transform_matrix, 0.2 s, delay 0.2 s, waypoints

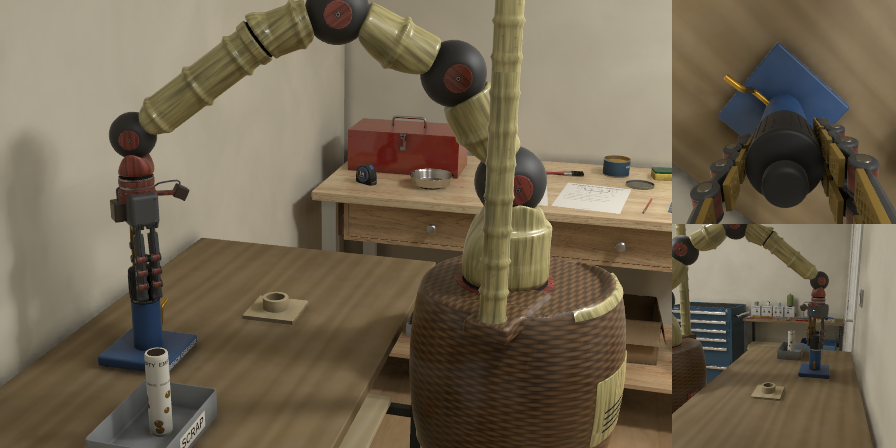R 581 390 998, -1 0 -100, -88 48 1, 54. Camera -572 1493 1628, 52 -79 -31, -83 -55 0
matrix: -0.479 -0.878 -0.007 0.581 -0.878 0.479 0.003 0.390 0.001 0.007 -1.000 0.998; gripper: 0.054

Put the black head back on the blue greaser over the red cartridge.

matrix: -0.992 -0.125 0.000 0.580 -0.125 0.992 -0.002 0.390 0.000 -0.002 -1.000 0.995; gripper: 0.046
